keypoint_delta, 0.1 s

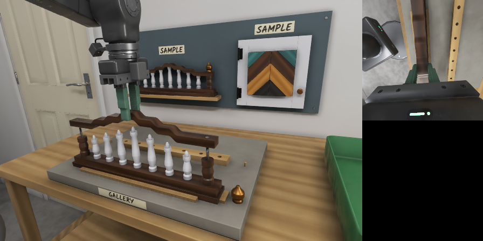R -123 128 490, 0 100 0, 45 0 90, 26. Camera 327, -1 30 96, 100 5 0

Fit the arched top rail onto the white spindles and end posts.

R499503500514501523491500477
